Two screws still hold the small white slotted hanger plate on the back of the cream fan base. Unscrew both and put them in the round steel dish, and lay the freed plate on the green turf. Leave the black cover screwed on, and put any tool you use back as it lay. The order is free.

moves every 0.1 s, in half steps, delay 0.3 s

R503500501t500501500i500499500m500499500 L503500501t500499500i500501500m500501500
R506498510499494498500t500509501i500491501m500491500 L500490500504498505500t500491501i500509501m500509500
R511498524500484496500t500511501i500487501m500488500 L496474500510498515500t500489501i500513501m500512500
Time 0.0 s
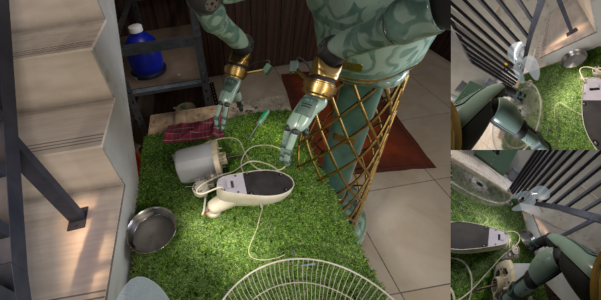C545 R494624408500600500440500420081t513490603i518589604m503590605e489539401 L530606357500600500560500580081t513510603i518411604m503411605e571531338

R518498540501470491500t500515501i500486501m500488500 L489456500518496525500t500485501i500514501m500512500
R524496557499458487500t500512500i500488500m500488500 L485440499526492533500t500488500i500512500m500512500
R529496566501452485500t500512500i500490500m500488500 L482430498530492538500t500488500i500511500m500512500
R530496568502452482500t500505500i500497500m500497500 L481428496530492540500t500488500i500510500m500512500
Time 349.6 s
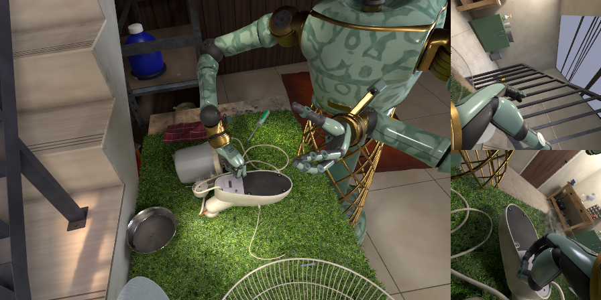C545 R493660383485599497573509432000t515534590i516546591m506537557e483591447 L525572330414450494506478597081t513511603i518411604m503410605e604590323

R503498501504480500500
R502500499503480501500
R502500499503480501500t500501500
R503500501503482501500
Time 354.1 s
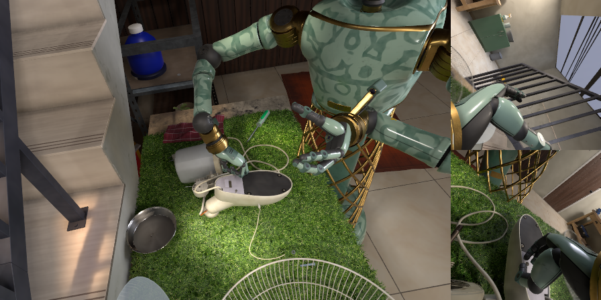C545 R493660383485599497592513462002t514529590i515551592m506536563e482591439 L525572330414450494506478597081t513511603i518411604m503410605e604590323

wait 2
Rt500505500i501495500
hold
Rt500505500i501495500
Rt500504500i500499500
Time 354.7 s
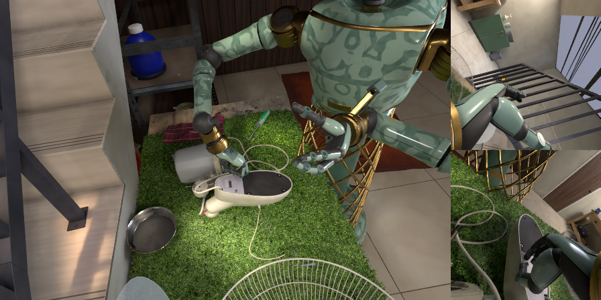C545 R493660383485599497592513463001t514529590i515550592m506536563e482591439 L525572330414450494506478597081t513511603i518411604m503410605e604590323

Rt500503500
Rt500499499i500499499
Rt501501498i501495498m500500498
Rt501503497i501494497m500500497
hold
Rt500503499m500500497
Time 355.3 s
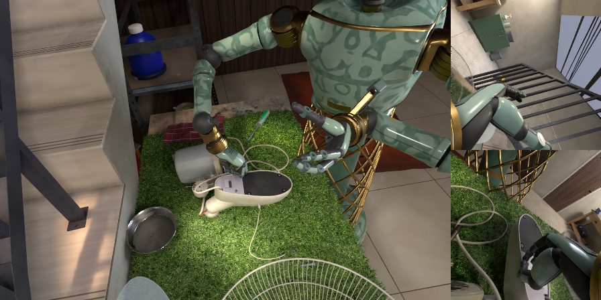C545 R493660383485599497592513463000t515534590i516546592m506536563e482591439 L525572330414450494506478597081t513511603i518411604m503410605e604590323

Rm500500497
hold
Rm500500497
hold
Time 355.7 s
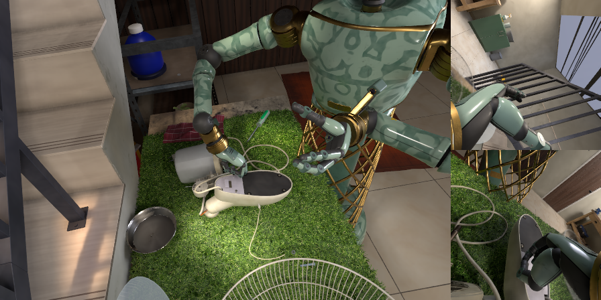C545 R493660383485599497592513463000t515534590i516543591m506536559e482591439 L525572330414450494506478597081t513511603i518411604m503410605e604590323

Rm500500497
hold
Rm500500498
Rm500501498
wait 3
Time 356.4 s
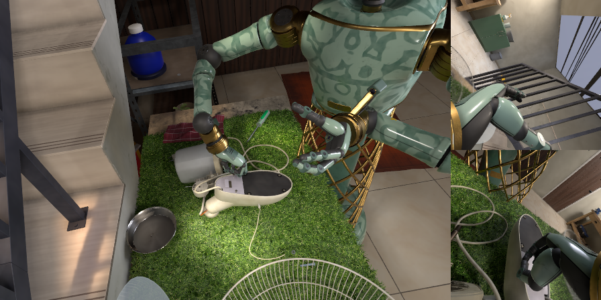C545 R493660383485599497592513463000t515534590i516543591m506537553e482591439 L525572330414450494506478597081t513511603i518411604m503410605e604590323

R502498499t500500499i500501500m500500503
Rt500495501i499506501m500498506
Rt500492501i499510501m500499507
Rt500492501i498510501m499499506
Rm499501504
Ri500502500
hold
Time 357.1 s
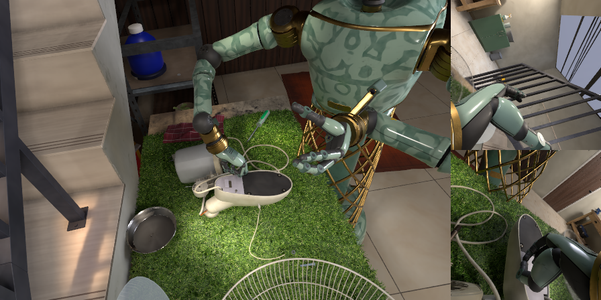C545 R493660383485599497592513463001t515530590i515550591m506536559e482591439 L525572330414450494506478597081t513511603i518411604m503410605e604590323

Ri500499500m500500501
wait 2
R502500499
R501500497501500502500
R499500496
R499500496
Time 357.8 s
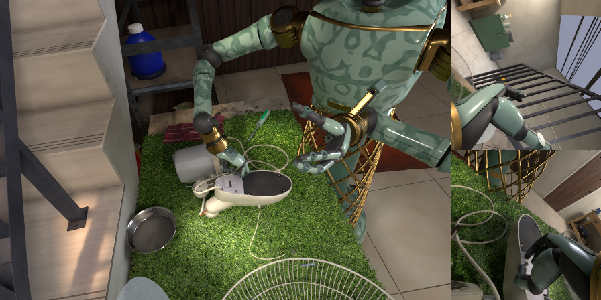C545 R493660383485599497592513463007t515526590i515553592m505536562e482591439 L525572330414450494506478597081t513511603i518411604m503410605e604590323

R501500497
hold
R502500499
hold
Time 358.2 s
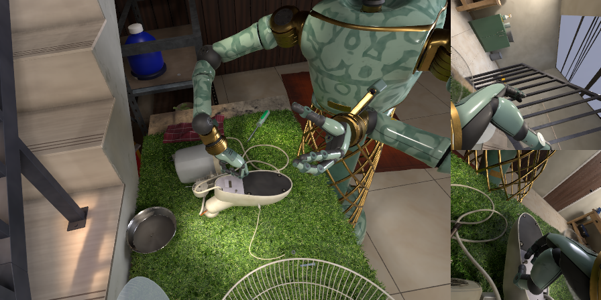C545 R493660382484599497592514463007t515526590i515553592m505536562e482591438 L525572330414450494506478597081t513511603i518411604m503410605e604590323

hold
Rt500501500i500498500
Rt500504500i501495500
hold
Ri501495500
Rt500502500i500499500
Rt500502500
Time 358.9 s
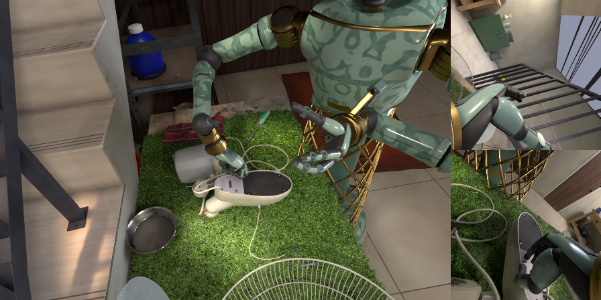C545 R493660382484599497592514463002t515528590i515550592m505536562e482591438 L525572330414450494506478597081t513511603i518411604m503410605e604590323

Rt500503500
Rt500503500
Rt500504500
hold
Rt500499500i500498499
Rt500501499i500496498m500500499
Rt500503498i501494497m500500497
hold
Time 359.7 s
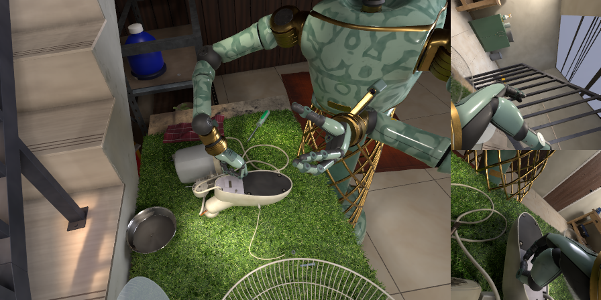C545 R493660382484599497592514463000t515533590i515548591m505536561e482591438 L525572330414450494506478597081t513511603i518411604m503410605e604590323

Rt500504498m500500497
Ri501495498m500500497
hold
Rt500502499i500497499m500500497
Rt501501499i500498499
Rt501500500m500501498
Rm500501500
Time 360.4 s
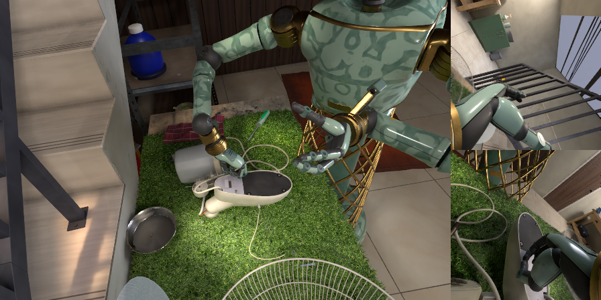C545 R493660382484599497592514463000t514534589i516547591m505536557e482591438 L525572330414450494506478597081t513511603i518411604m503410605e604590323

Rt500501500m500500501
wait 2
Ri500499500 L499506503511506506500t500490501i500506501m500506500
Rt499500500i500499500 L496516506526512512500t500484501i500512501m500512500
Rt500499500i500501500 L492524507539520519500t500485501i500513501
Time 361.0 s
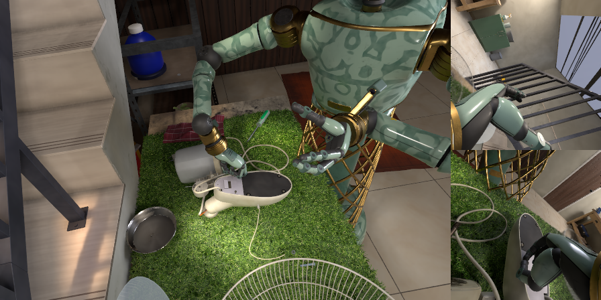C545 R493660382484599497592514463000t515534589i516547591m505537556e482591438 L525572330414450494506478597081t513511603i518411604m503410605e604590323

Rt500497500i500503500 L487528511551526526500t500488500i500511500m500511500
Rt500496500i499504499 L487532511555528526500t499487500i500511500m500512500
Rt500494501i499505500 L488534513556526523500t499487500i500511500m500512500
Rt499494501m500500503 L488536513558524523500t500487500i500511500m500512500e502534516
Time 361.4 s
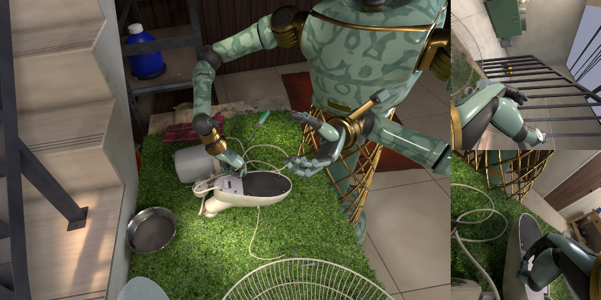C545 R493660382484599497592514463000t515533589i516548592m505537556e482591438 L523577331420440490524454585059t513495605i518425606m503422606e603594325

Rm500500504 L488538513558522523500t500489500i500512500m500512500
Rm500500504 L488540513560522522500t500490500i500513500m500513500
Rt500499500m500500502 L486542514561520519500t500491500i500512500m500513500
Rm500500502 L486544514562518517500t501497499i500504499m500502499
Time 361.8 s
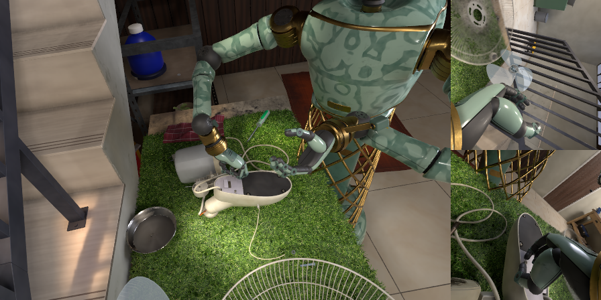C545 R493660382484599497592514463006t515526590i515553592m505536559e482591438 L519585334429434476548429552031t513480605i518438606m503437606e604601328

Rm500500502 L489544515563516514500t502486496i500510497m500505498
R504498500 L489544517563514514500t500498499i500504499m500502499e504530522
L490546519563512514500t501487496i499510497m500507498
R503498501 L493548520564512512500t502481491i499514494m500509497
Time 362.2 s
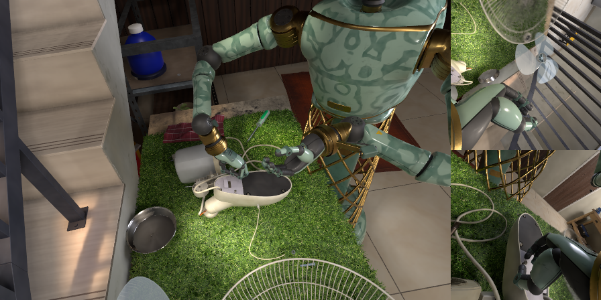C545 R492660382484599497592514463007t515526590i515553592m505536561e482591438 L516595336432442455562422507012t513472604i518449605m503446605e604606331

L493548522566510509500t500503501i500498501m500499501
L494548524567508507500t500503501i500498501m500498501
L495548526566506505500t500510503i500494502m500496502e503524525
L496548527565504503500t500506502i500496501m500499501e504524526
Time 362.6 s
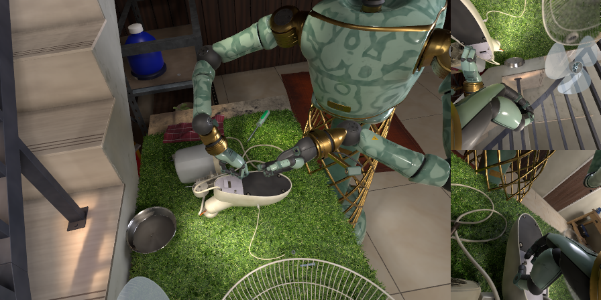C545 R493660382484599497592514463007t515525590i515553592m505536562e482591438 L514606340432463436568435465000t513462601i517455603m503454603e606613337

L496548529567504502500e502512516
L499548530567502502500e495488487
L501546532566500500500e484466463
L503544531567498496500e477456457
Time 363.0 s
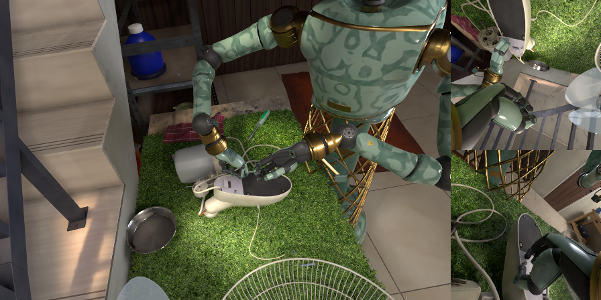C545 R493660382484599497592514463007t515525590i515553592m505536562e482591438 L512618345430497428568464436009t513471604i517450605m503450605e607617342

L505542535568498493500e475456462
L505540536568496493500e473458470
L506540538567494491500e472462477
L507538540567492489500e469464482
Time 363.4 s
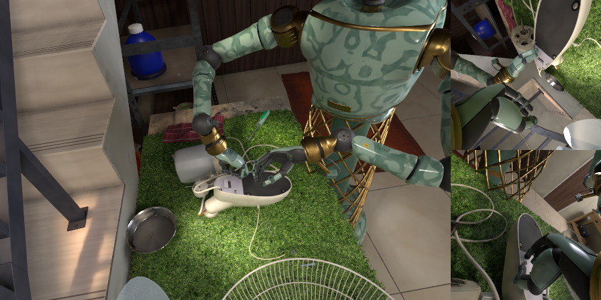C545 R493660382484599497592514463007t515525590i515553592m505536562e482591438 L512629353432534436568498427009t513471604i517450605m503450605e603609334

L509534539567490489500e472468487
L509532539566490488500e473472491
L509530541567488485500e474478495
L510532543566488483500e479492502
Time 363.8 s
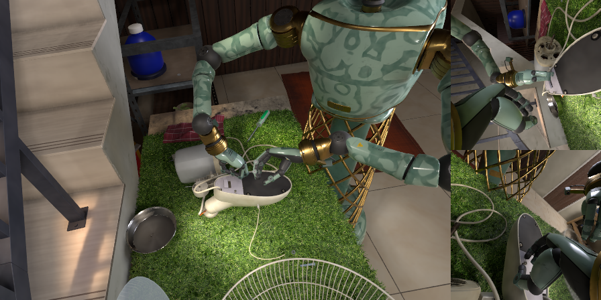C545 R493660382484599497592514463007t515525590i515553592m505536562e482591438 L513639362439567458573528438009t513472604i517450605m503450605e597602330

L509534541563488485500e488506509
L507540534553490486500e494518513
L504544526541492489500e496522517
L502542516525496493500e493520515
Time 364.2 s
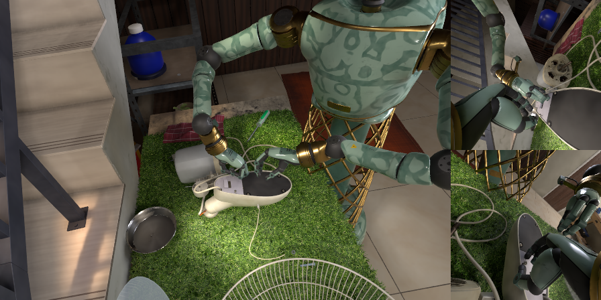C545 R493660382484599497592514463007t515525590i515553592m505536562e482591438 L515647372450586491582543463009t513472604i517450605m503450605e593600330

L498536507e495518515
L498526501e497516514
L499518498e500512511
L500512500e498510507
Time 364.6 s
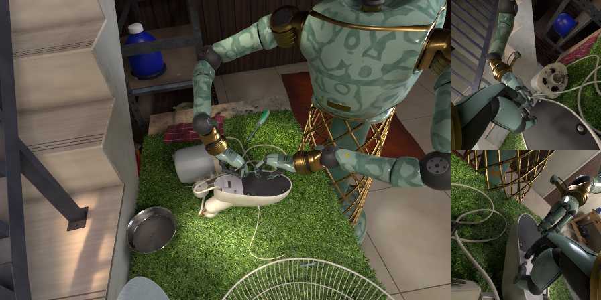C545 R493660382484599497592514463007t515525590i515553592m505536562e482591438 L515656377456589507586545475009t513472604i517450605m503450605e592605334

L500508500e498506505
Le497502503
hold
hold
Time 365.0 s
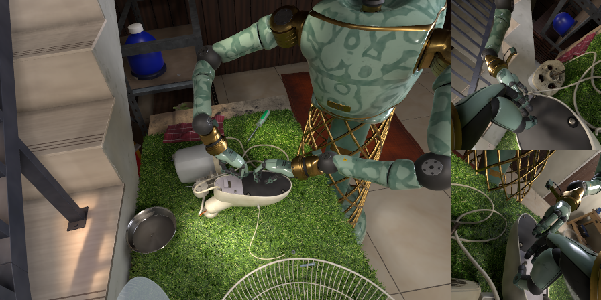C545 R493660382484599497592514463007t515525590i515553592m505536562e482591438 L515659377456589507586545475009t513472604i517450605m503450605e593607335

L501504502
L495512504
L495514504
L496514501
L498510501t499505502
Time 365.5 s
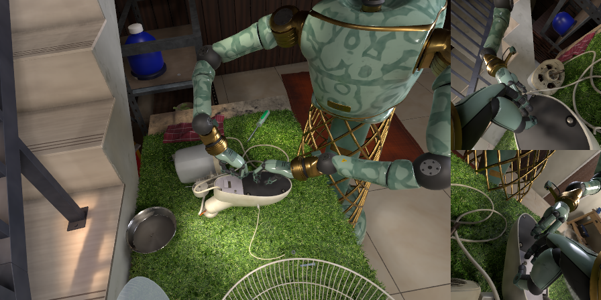C545 R493660382484599497592514463007t515525590i515553592m505536562e482591438 L514660377456589507586545475007t513469603i517450605m503450605e592608336

Lt499508503
Lt499510503
L498508501t499511504
Lt499512504
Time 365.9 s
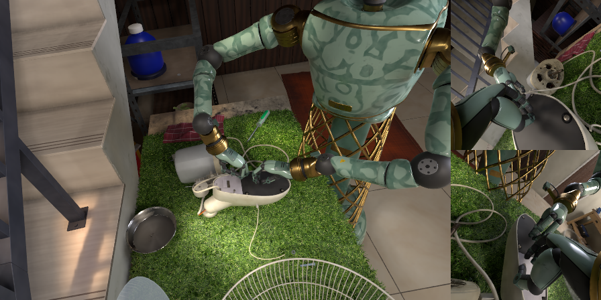C545 R493660382484599497592514463007t515525590i515553592m505536562e482591438 L514661377456589507586545475003t513465602i517450605m503450605e592608337

Lt499513504
Lt499514503
Lt498516503
Lt498517503
R497500499 L500512500t498517503
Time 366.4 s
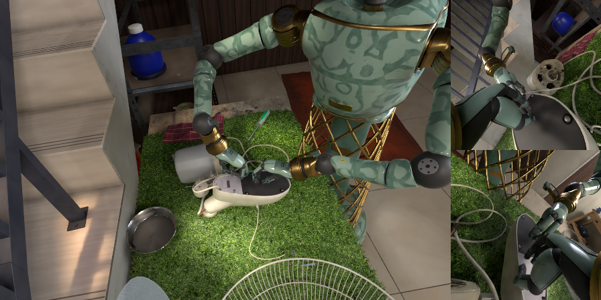C545 R493660382484599497592514463007t515525590i515553592m505536562e482591438 L514661377456589508586545475004t513466603i517450605m503450605e592608337

R491500499 Lt498518503
R490500502 Lt499519503
L499510498t499520504
R500500500 Lt499521504
L502510499t499521503
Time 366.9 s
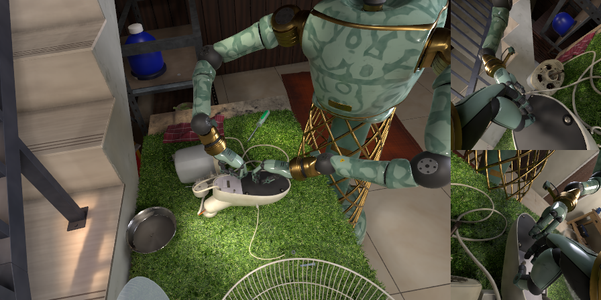C545 R491660382484599497592514463007t515525590i515553592m505536562e482591437 L514661378456589508586545475005t513467603i517450605m503450605e592608337

Lt498522503
hold
Lt498523503
L504510499
